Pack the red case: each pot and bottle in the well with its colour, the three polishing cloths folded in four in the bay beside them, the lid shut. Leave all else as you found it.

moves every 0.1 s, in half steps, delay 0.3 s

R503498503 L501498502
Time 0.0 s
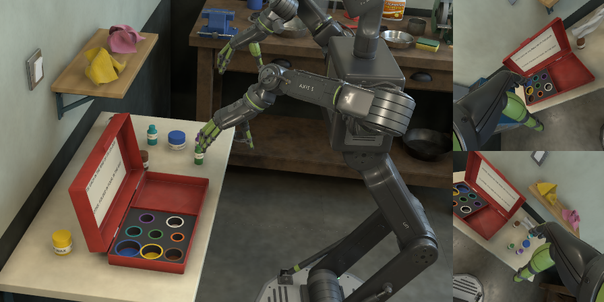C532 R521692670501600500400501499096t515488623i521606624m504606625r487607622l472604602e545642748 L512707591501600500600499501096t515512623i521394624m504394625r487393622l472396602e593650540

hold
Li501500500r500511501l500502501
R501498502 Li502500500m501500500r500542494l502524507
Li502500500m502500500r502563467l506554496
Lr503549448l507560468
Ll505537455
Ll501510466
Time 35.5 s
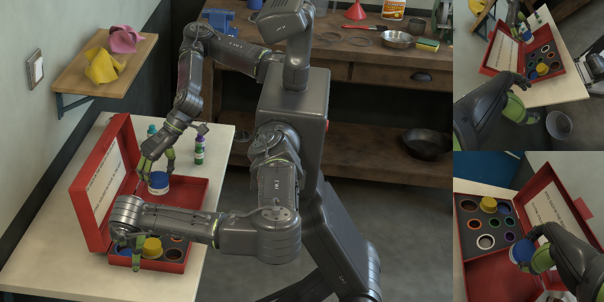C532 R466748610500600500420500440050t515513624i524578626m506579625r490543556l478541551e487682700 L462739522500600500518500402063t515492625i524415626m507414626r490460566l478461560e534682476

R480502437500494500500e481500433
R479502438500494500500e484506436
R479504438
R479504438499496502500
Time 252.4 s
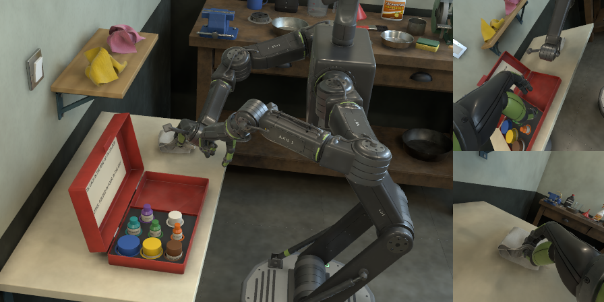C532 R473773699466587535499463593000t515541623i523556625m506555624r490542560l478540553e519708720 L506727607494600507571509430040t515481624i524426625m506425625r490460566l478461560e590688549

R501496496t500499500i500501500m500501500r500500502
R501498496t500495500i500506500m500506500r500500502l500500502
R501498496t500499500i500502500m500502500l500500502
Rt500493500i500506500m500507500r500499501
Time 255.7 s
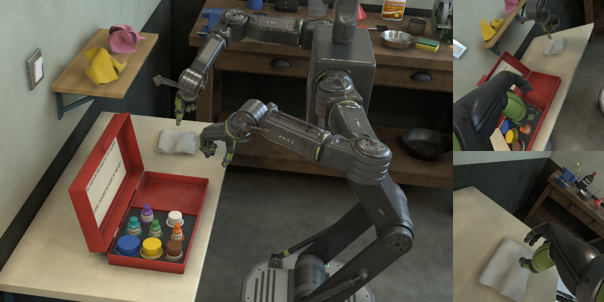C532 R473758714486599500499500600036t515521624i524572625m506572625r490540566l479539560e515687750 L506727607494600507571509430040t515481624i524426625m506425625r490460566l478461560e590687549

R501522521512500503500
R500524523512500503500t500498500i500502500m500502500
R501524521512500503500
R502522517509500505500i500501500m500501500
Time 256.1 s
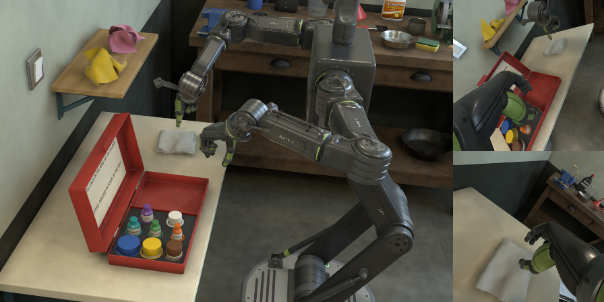C532 R473760716485599504499496600043t515518624i524576625m506576625r490540566l479539560e515689750 L506727607494600507571509430040t515481624i524426625m506425625r490460566l478461560e590687549

R503522513505500503500
R502520509503500503500t500498500i500501500m500501500
R500516506
R501516502499500502500i500501500m500501500
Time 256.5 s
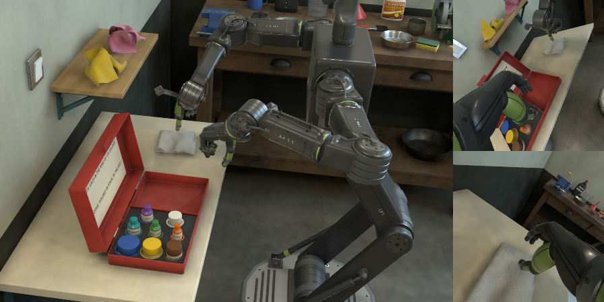C532 R472766720483598512499487599046t515516624i524578625m507578626r490540566l479539560e515692749 L506727607494600507571509430040t515481624i524426625m506425625r490460566l478461560e590687549

R504516501499500502500i500501500
R503516503499500504500
R501514502
R501510502
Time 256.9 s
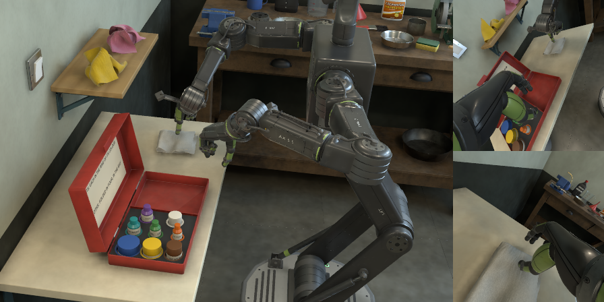C532 R472769722482597514499486599049t514515624i524578625m507579626r490540566l479539560e515694748 L506727607494600507571509430040t515481624i524426625m506425625r490460566l478461560e590687549

R503508503
R503504503
hold
hold
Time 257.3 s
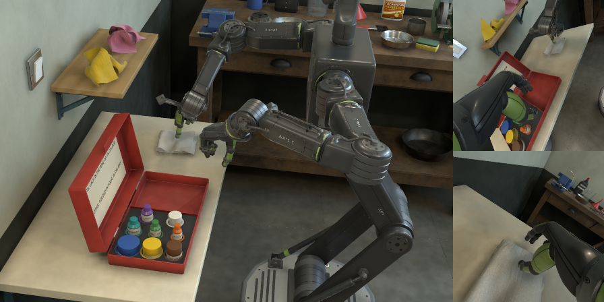C532 R472773722480597513500486599050t514515624i524579625m507579626r490540566l479539560e515696748 L506727607494600507571509430040t515481624i524426625m506425625r490460566l478461560e590687549

Rt501500500
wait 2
R501500502
R501500504501498502500t500498500i500502500m500503500
R502500507
R503498511t500495500i500504500m500504500
R504500516t500495500
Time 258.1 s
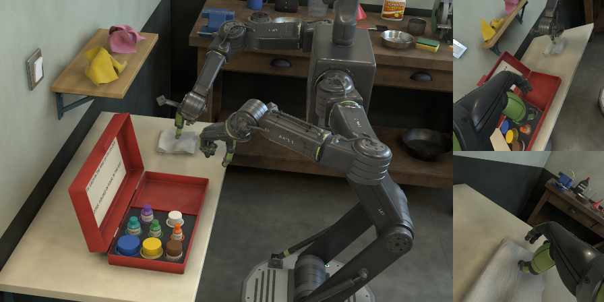C532 R472774722480597513500486599050t515515624i524579625m507579626r490540566l479539560e515697748 L506727607494600507571509430040t515481624i524426625m506425625r490460566l478461560e590687549

R503500519498500501500t499493500i500505500m500504500
R502500523i500503500
R503500526t499495500i500504500m500504500
R503498526499500502500i500503500
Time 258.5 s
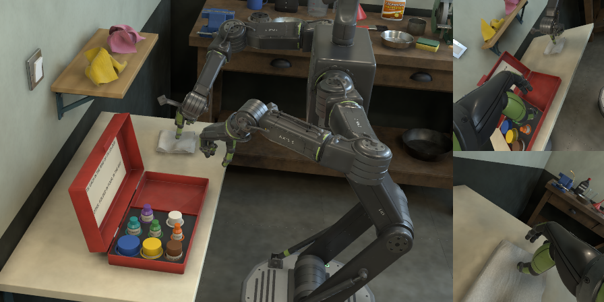C532 R472774724479597514499486599059t516509624i524583625m507583626r490540566l479539560e516697750 L506727607494600507571509430040t515481624i524426625m506425625r490460566l478461560e590687549

R503500526t499496500i500504500m500504500
R503500526499500502500i500503500
R504498524t499497500i500504500m500505500
R503498526499500502500i500503500
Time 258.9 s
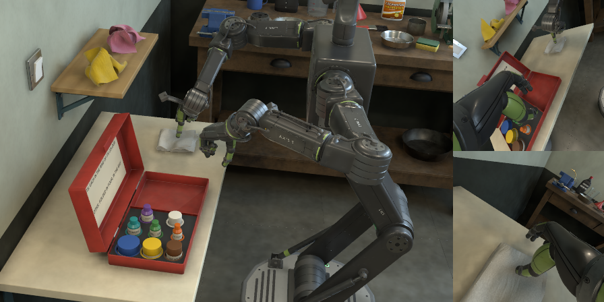C532 R473774728478597512499487599070t515502624i524587625m507587626r490540566l479539560e516695754 L506727607494600507571509430040t515481624i524426625m506425625r490460566l478461560e590687549

R503498526t500498500i500504500m500504500
R503498526499500502500i500503500
R504498524t500497500i500504500m500504500
R504498524499500502500i500503500
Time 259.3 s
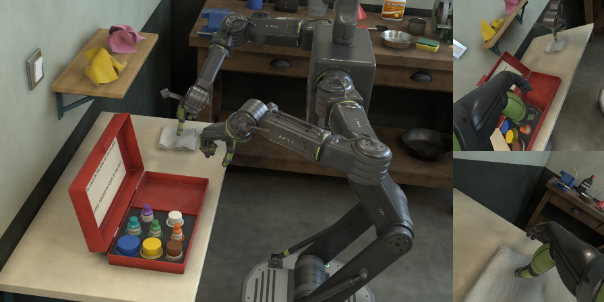C532 R473774733477597511499488599081t515497624i524592625m507593626r490540566l479539560e517695759 L506727607494600507571509430040t515481624i524426625m506425625r490460566l478461560e590687549

R501498525t500498500i500503500m500503500
R502500523497500503500
R503502526493500502500t500501500
R503502526489500501500t500502500
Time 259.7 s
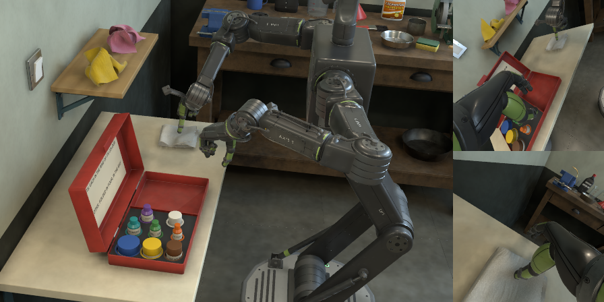C532 R473774738476596511499489599089t515493624i524597625m507597626r490540566l479539560e519694763 L506727607494600507571509430040t515481624i524426625m506425625r490460566l478461560e590687549

R503504528487500503500t500503500
R503506526482500504500
R505508526478500504500
R505508528476500504500t500501501
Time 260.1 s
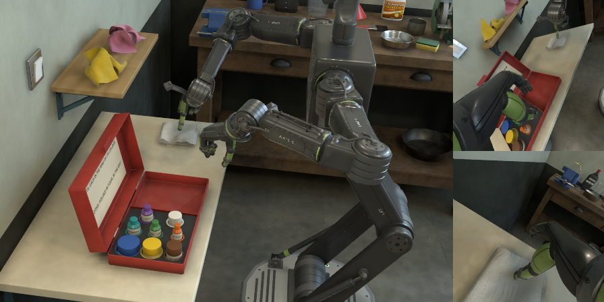C532 R473775743474596506499493600090t515493624i524598625m507598626r490540566l479539560e521693769 L506727607494600507571509430040t515481624i524426625m506425625r490460566l478461560e590687549

R503510528476500504500
R503510528476500504500
R504510524476500504500t500501500
R504510522475500501500
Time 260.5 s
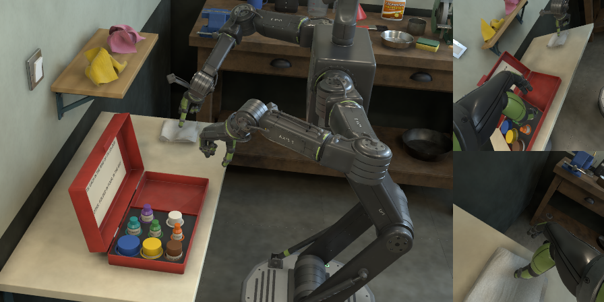C532 R474777747472596494500506600089t515495624i524598625m507598626r490540566l479539560e526693780 L506727607494600507571509430040t515481624i524426625m506425625r490460566l478461560e590687549

R505512520473500501500
R504514518470500502500
R503514513468502502500
R503514511468502502500t499502500
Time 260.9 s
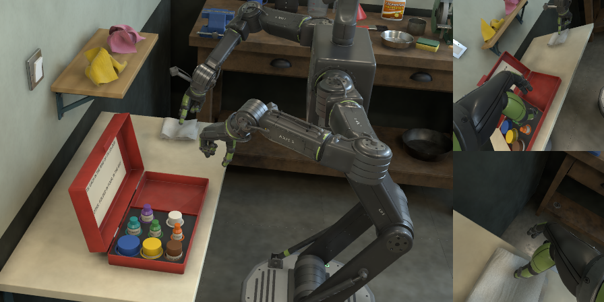C532 R474779752470592475499526597089t515495624i524598625m507598626r490540566l479539560e533694789 L506727607494600507571509430040t515481624i524426625m506425625r490460566l478461560e590687549

R503516511468500502500
R503514511468500502500
R504514509468500502500
R505514505468502502500
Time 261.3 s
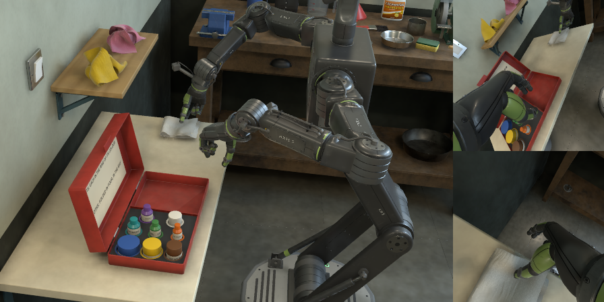C532 R474782754468584455500547588089t515494624i524598625m507598626r490540566l479539560e541696797 L506727607494600507571509430040t515481624i524426625m506425625r490460566l478461560e590687549

R505514503468500502500
R503514503469500500500t500503501
R504514501469500500500
R504512501469500500500
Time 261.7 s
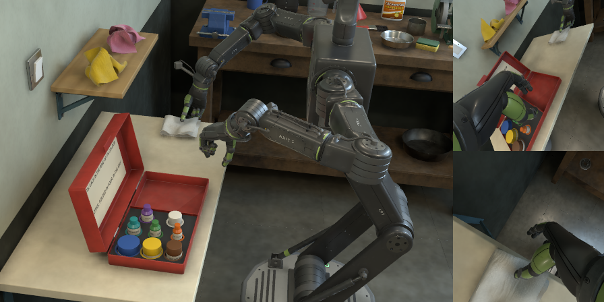C532 R474784755467572439500565576089t515494624i524598625m507598626r490540566l479539560e548699802 L506727607494600507571509430040t515481624i524426625m506425625r490460566l478461560e590687549

R504512501471500500500t500504501
R502510501475500501500t500505501
R502508501481500501500
R502504501487500501500t500506501
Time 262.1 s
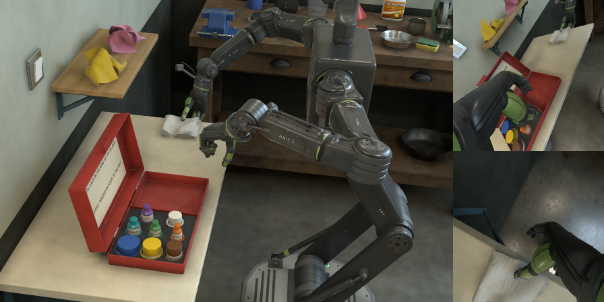C532 R474787754467556424500581559090t515493624i524598625m507598626r490540566l479539560e552704804 L506727607494600507571509430040t515481624i524426625m506425625r490460566l478461560e590687549

R502502501492500500500
Rt500506501
hold
Rt499506501
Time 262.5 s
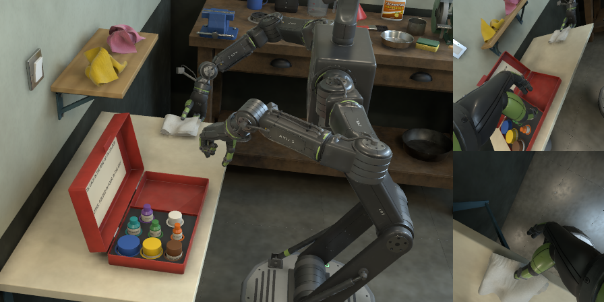C532 R474788754466542416500590544090t515493624i524598625m507598626r490540566l479539560e554708804 L506727607494600507571509430040t515481624i524426625m506425625r490460566l478461560e590687549

hold
Rt499507501
R504498501
R504494501
R504488501
R502484499
R502482494t500503500
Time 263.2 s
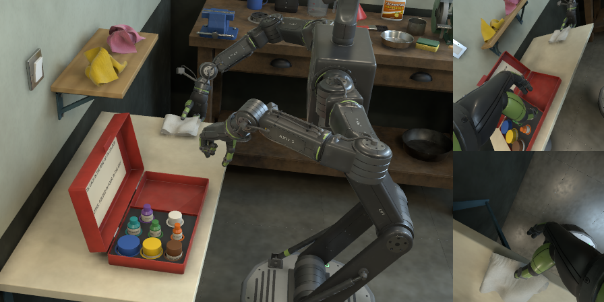C532 R474788754466539414499591542088t515495624i524598625m507598626r490540566l479539560e555709804 L506727607494600507571509430040t515481624i524426625m506425625r490460566l478461560e590687549

R500484492t500498500
R499486487t501495499
R500492485
R500498484e488492497
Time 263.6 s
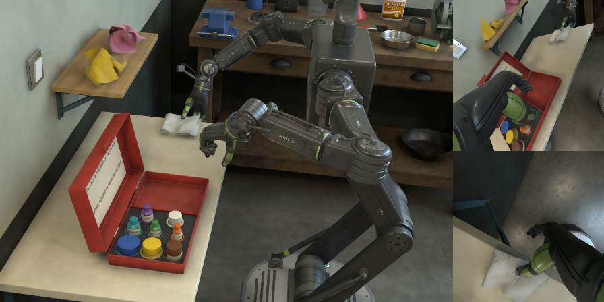C532 R475786754466540415500591542083t514500625i524598625m507598626r490540566l479539560e555708805 L506727607494600507571509430040t515481624i524426625m506425625r490460566l478461560e590687549

R499502487e487498494
R501506490
R502510494
R502514499
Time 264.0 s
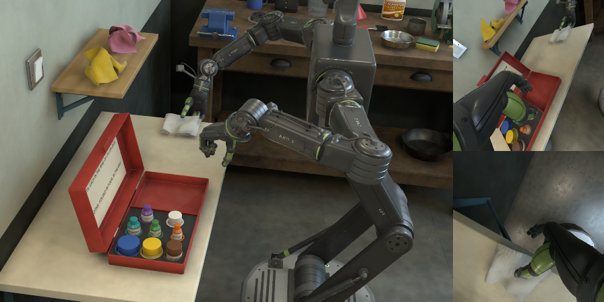C532 R474784751466540415500591542087t515496624i524598625m507598626r490540566l479539560e554706804 L506727607494600507571509430040t515481624i524426625m506425625r490460566l478461560e590688549

R502512501
R502510501
R501506502
hold
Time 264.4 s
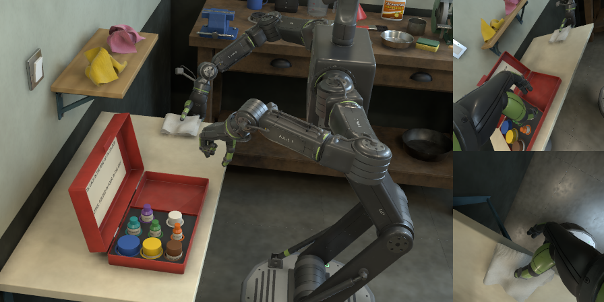C532 R474787749466540415500591542088t515496624i524598625m507598626r490540566l479539560e553707803 L506727607494600507571509430040t515481624i524426625m506425625r490460566l478461560e590688549

R503500505
R504500509
R503500511t499502501
R503500511
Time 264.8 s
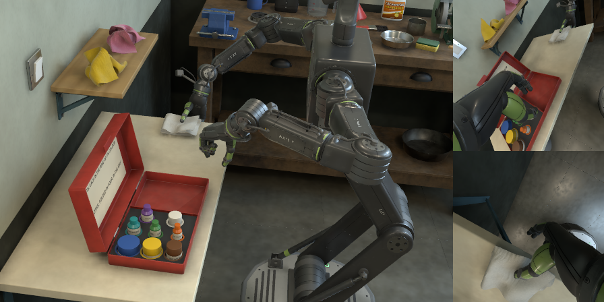C532 R474788749466540415500591542089t515494624i524598625m507598626r490540566l479539560e553709803 L506727607494600507571509430040t515481624i524426625m506425625r490460566l478461560e590688549

R503498513
R503498513t500504501
R503498511
R504500509
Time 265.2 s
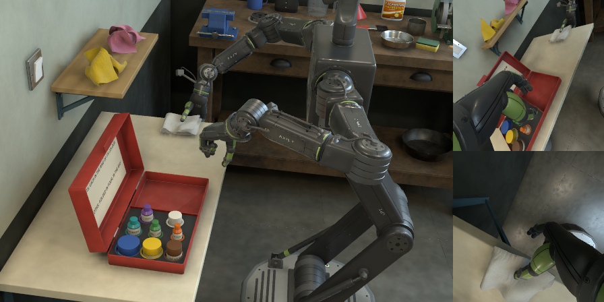C532 R474789751466540415500591542090t515493624i524598625m507598626r490540566l479539560e553709803 L506727607494600507571509430040t515481624i524426625m506425625r490460566l478461560e590688549

R502498507t500504501i500498500m499499500
R503494503t500509502i500496501m499496500r500500498l500500498
R501490502t500503501i500499501m500499500r500501500l501500500
R502488501t500508501i500497501m500497500r500500499l500500499
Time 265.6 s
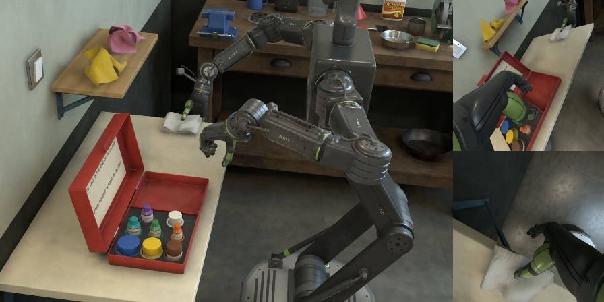C532 R474788753466540415500591542090t515494624i524598625m507598626r490540566l479539560e554709804 L506727607494600507571509430040t515481624i524426625m506425625r490460566l478461560e590688549

R502484501t500502499i500498499m500497500r500500501l500500501
R500482500i500499499
R500482500498500499500t500500499i500499499m500496500
R502484501496500501500t500503500i500496500
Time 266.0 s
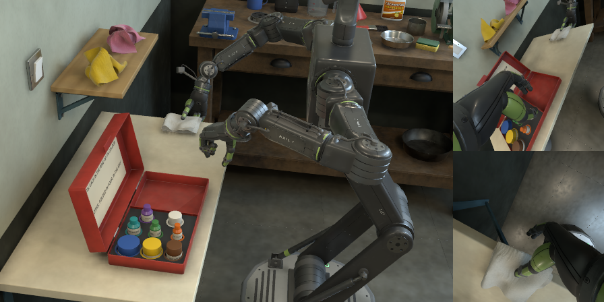C532 R475787754466540415500591542083t515498625i524596626m506596626r490540565l479539559e555708805 L506727607494600507571509430040t515481624i524426625m506425625r490460566l478461560e590688549

R502486501494500500500t500505500i500495500m500495500
R502490501492498500500t500505500i500495500
R502492501492500500500t500504500i500495500m500495500
R502492501492500500500t500504500i500496500
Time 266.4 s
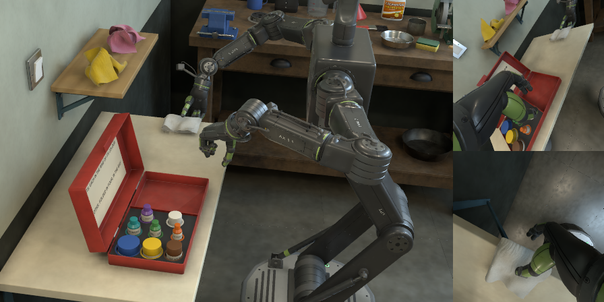C532 R474784754466539414500591541076t515501624i524592625m506591626r490540566l478539560e556707805 L506727607494600507571509430040t515481624i524426625m506425625r490460566l478461560e590688549

R502492499491500502500t500504500i500495500m500495500
R504492499489500501500t500504500
R502492501490500499500t500504500i500495500m500495500
R502492501492500500500t500504500
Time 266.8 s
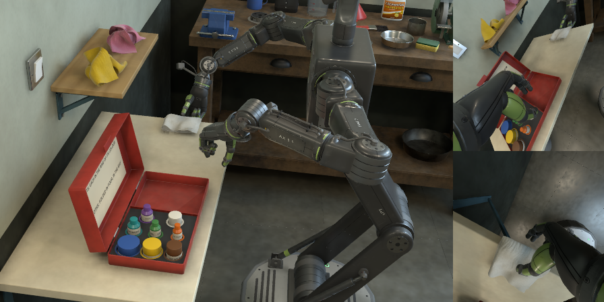C532 R474782754467534412500593536065t515506625i524586625m506585626r490540566l478539560e557708806 L506727607494600507571509430040t515481624i524426625m506425625r490460566l478461560e590688549

R502494499492500500500t500504500i500495500m500495500
R502492501490500499500t500504500
R502492501489500501500t500504500i500495500m500495500
R502492499491500502500t500504500
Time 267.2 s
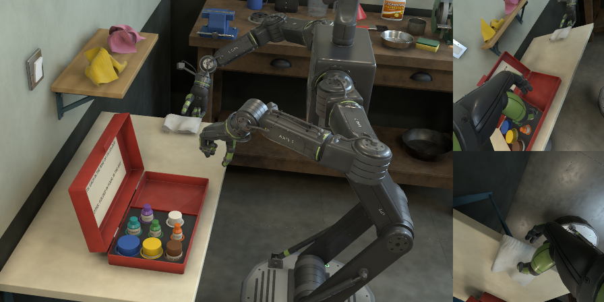C532 R475780754467527410500596529054t515511625i524580625m506580626r490540566l478539560e558709806 L506727607494600507571509430040t515481624i524426625m506425625r490460566l478461560e590688549

R502494501492500500500t500504500
R502494501492500500500i500498500m500498500
Rt500508499i500496500m500496499r500500498l501500498
R504496499496500499500t500501500i500501500m500501500r499500500l501500500
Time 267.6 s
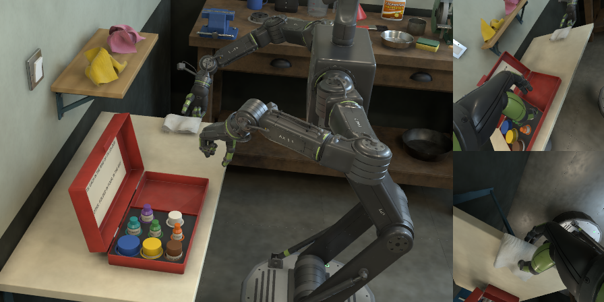C532 R475779753466521408500597522044t515516625i524575625m506575626r490540566l478539560e559711806 L506727607494600507571509430040t515481624i524426625m506425625r490460566l478461560e590688549

Ri500502500r500500501
Ri500502500l500500501
hold
hold
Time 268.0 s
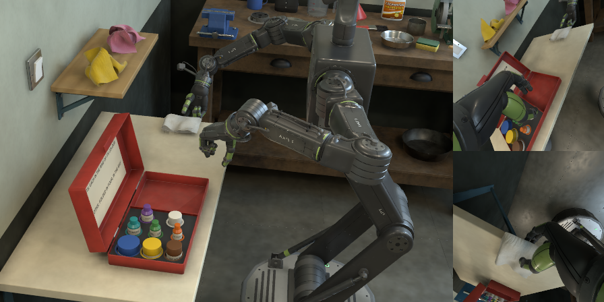C532 R475778753467517407500598518036t515522624i524572625m506572625r490540565l479539559e559711806 L506727607494600507571509430040t515481624i524426625m506425625r490460566l478461560e590688549

hold
hold
R500498500
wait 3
Rt500504500i500498500m500498500
Rt500509499i500496500m500496499r500500498l500500498
Rt500504500i500498500m500498500r500500499l500500499
Rt500499500i500499500m500499500r500500501l500500501
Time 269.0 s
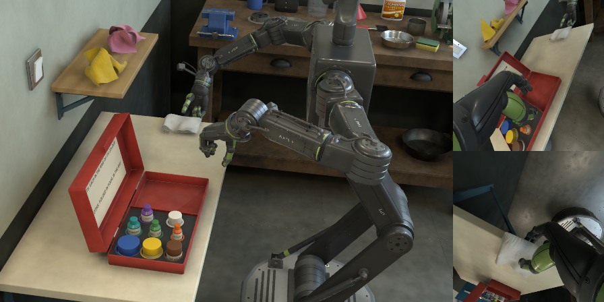C532 R475778753467517407500598518040t515519624i524574625m506574626r490540566l479539560e559712806 L506727607494600507571509430040t515481624i524426625m506425625r490460566l478461560e590688549

Rt499500500i500499500m500499500r500500501l500500501
Rt500506499i500496499m500497499r500500499l500500499
Rt500502500i500499500m500499500r499500500l501500500
Rt501506499i500496499m500497499r500500499l500500499
Rt500499500i500501500m500501500r500500501l500500501
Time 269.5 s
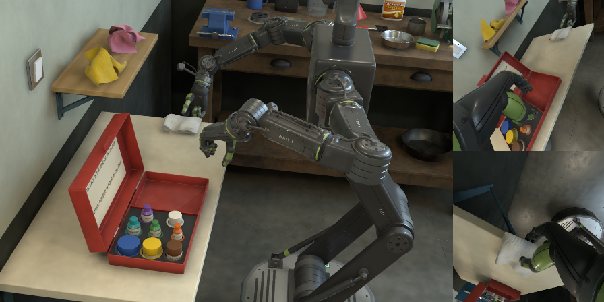C532 R475778753467517407500598518033t515524624i524571625m506572625r490540566l479539560e559712806 L506727607494600507571509430040t515481624i524426625m506425625r490460566l478461560e590688549

Rt500503500i500498500m500498500r500500499l500500499
Rt500499501i500498501m500497501r500500501l500500501
Rt500502500i500499500m500499500r500501500l501500500
Rt500499500i500498500m500498500r500500501
Rt500499500i500499500
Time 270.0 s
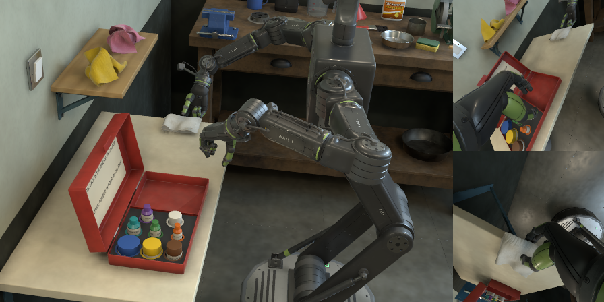C532 R475778753467517407500598518024t515529624i524568625m506569625r490540565l478539559e559712806 L506727607494600507571509430040t515481624i524426625m506425625r490460566l478461560e590688549

Rt500501500i499500500m501500500
Rt500506499i500498499m500498499r500500499l500500499
Rt500501500i500499500m500499500r500501500l500500501
Rt500504499i500497500m500497500r500500499l500500499
Rt501508498i499495499m500495499r500500497l500500497
Rt500499500i500501500m500501500r500500501l500500501
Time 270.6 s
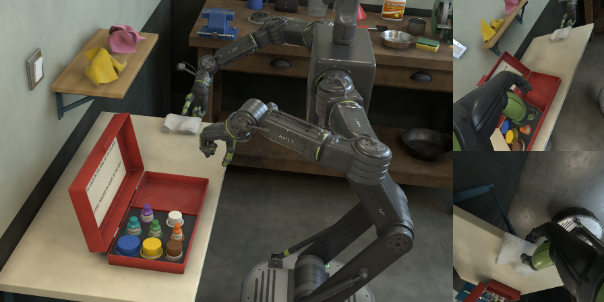C532 R475778753467517407500598518019t515532624i523565625m506566624r490540566l479539559e559712806 L506727607494600507571509430040t515481624i524426625m506425625r490460566l478461560e590688549

Rt500502500i500499500m500499500r500501500l500500501
Rt499497501i501501501m500500501r500500502l500500502
Rt500503500i500498500m500497500r500500499l500500499
Rt500497501i500501500m500501500r500500501l500500501
Rt500503499i500498499m500498499r500500499l500500499
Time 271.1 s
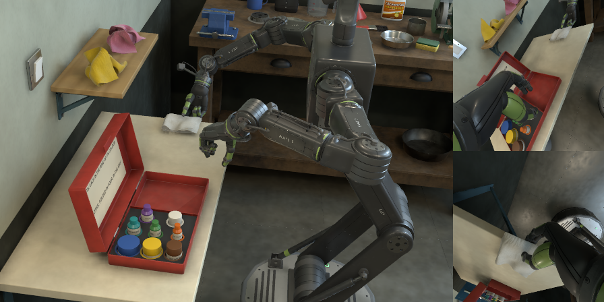C532 R475778753467517407500598518014t515535623i523563625m506563625r490541565l479539559e559712806 L506727607494600507571509430040t515481624i524426625m506425625r490460566l478461560e590688549

Rt500499501i500498501m500498501r500500501l500500501
Rt500502500i500499500m500498500r499500500l501500500
Rt501507498i499497499m500497499r500500498l501501498
Rt500499500i500499500m500499500r500500501l501500500
Rt500502500i500497500m500498500r500500499l500500499
Rt500506498i500495499m500496499r500500498l500500498
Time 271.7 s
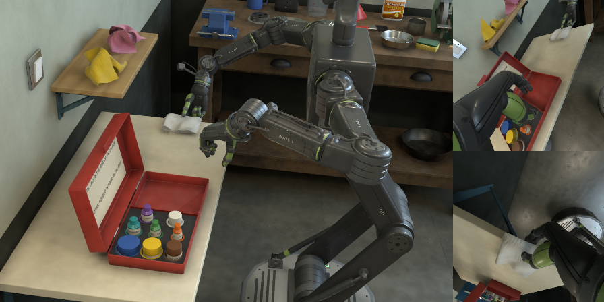C532 R475778753467517407500598518011t515535624i523561625m506561625r490540566l479539559e559712806 L506727607494600507571509430040t515481624i524426625m506425625r490460566l478461560e590688549

Rt501511497i499494498m500494498
Rt501509497i499495498r500500497l501500498
Rr500500497l501501498
Rt501509497m499496498l501501498
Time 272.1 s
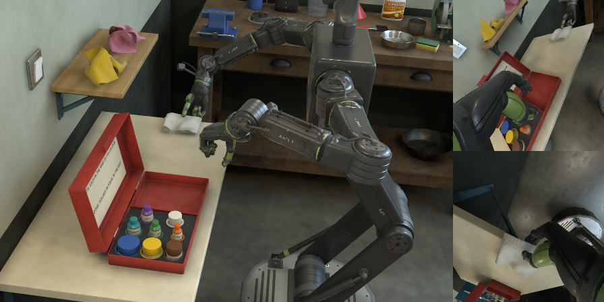C532 R475778753467517407500598518003t516539623i523557625m506558624r490540564l479539558e559712806 L506727607494600507571509430040t515481624i524426625m506425625r490460566l478461560e590688549

Rr500500497l500500498
Rl500500498
Rr500501497l500500498
Rl500501498
R502496499
R502492499502500501500r499501499l500501499
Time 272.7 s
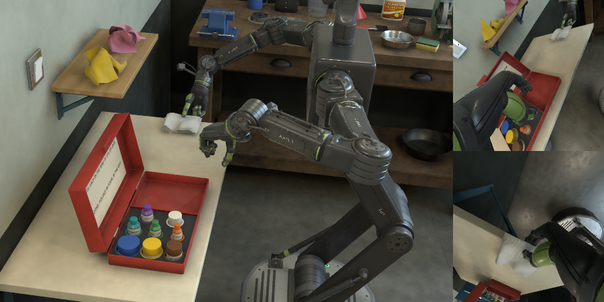C532 R475778753467517407500598518002t515540623i523557624m506557624r490540559l479540553e559712806 L506727607494600507571509430040t515481624i524426625m506425625r490460566l478461560e590688549

R502488501504500501500
R502482501506500502500r500501499
R502478501508500500500r500501499
R502474501508500500500
R501470496510500501500r500501499
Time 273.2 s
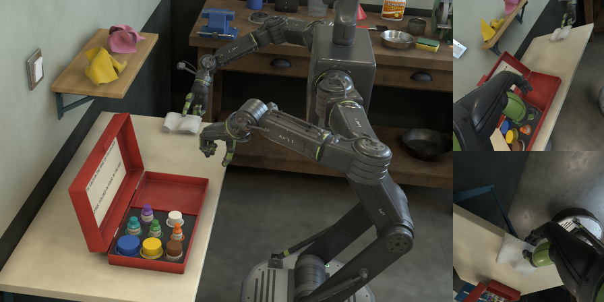C532 R475777753467518407500598519002t516540623i523557624m506557624r490541557l478541551e559711806 L506727607494600507571509430040t515481624i524426625m506425625r490460566l478461560e590688549

R503468490510500501500
R504466486511500499500
R505464483511502499500e498466506
R504462478510502501500m500495498
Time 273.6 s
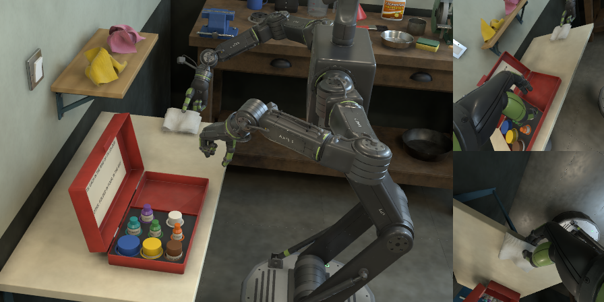C532 R475773753466523409500597524002t516540623i523557624m506557624r490542556l478542551e560706808 L506727607494600507571509430040t515481624i524426625m506425625r490460566l478461560e590688549

R504460476510502501500
R504460476510502501500
R504462476510502501500i499494499
R503462474511502499500
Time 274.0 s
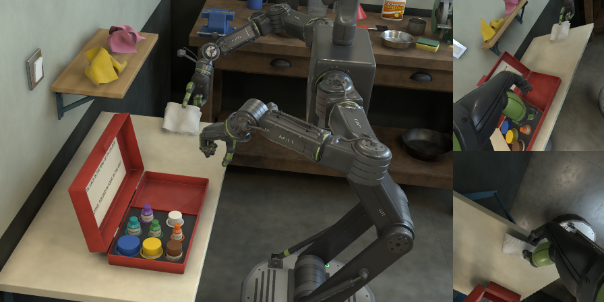C532 R475765749466531411500594533002t516540623i523557624m506557624r490543556l478542551e559700809 L506727607494600507571509430040t515481624i524426625m506425625r490460566l478461560e590688549

R505462474511502499500
R505462474510502501500t501510497
R505462474508502500500m500495498
R504464476508502500500
